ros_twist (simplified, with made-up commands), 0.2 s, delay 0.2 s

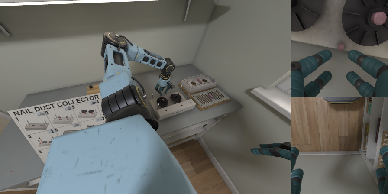R 411 -21 275, 0 0 -100, 0 100 0, 112, tips 19 -66 131, 19 66 131, -19 66 131, -19 -66 131. L 350 529 54, -1 3 -100, -97 -24 0, 22, tips 19 20 132, 19 -19 131, -19 -20 131, -19 19 131. Base. Head 72 49. Camera 77 77 578, 20 63 -75, 95 -30 0

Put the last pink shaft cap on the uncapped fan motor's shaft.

right_twist: {linear: {x: 0.000, y: 0.000, z: 0.000}, angular: {x: 0.00, y: 0.00, z: 0.00}}
right_gripper: {position: 0.112}
right_thumb: {thumb_x: 0.000, thumb_y: 0.000, thumb_z: 0.000}
right_index: {index_x: 0.000, index_y: 0.000, index_z: 0.000}
right_middle: {middle_x: 0.000, middle_y: 0.000, middle_z: 0.000}
right_ring: {ring_x: 0.000, ring_y: 0.000, ring_z: 0.000}
left_twist: {linear: {x: -0.008, y: 0.003, z: -0.058}, angular: {x: 0.00, y: 0.00, z: 0.00}}
left_gripper: {position: 0.022}
left_thumb: {thumb_x: 0.000, thumb_y: 0.000, thumb_z: 0.000}
left_index: {index_x: 0.000, index_y: 0.000, index_z: 0.000}
left_middle: {middle_x: 0.000, middle_y: 0.000, middle_z: 0.000}
left_ring: {ring_x: 0.000, ring_y: 0.000, ring_z: 0.000}
cmd_vel: {linear: {x: 0.000, y: 0.000}, angular: {z: 0.00}}
head: {pan: 0.00, tilt: 0.00}
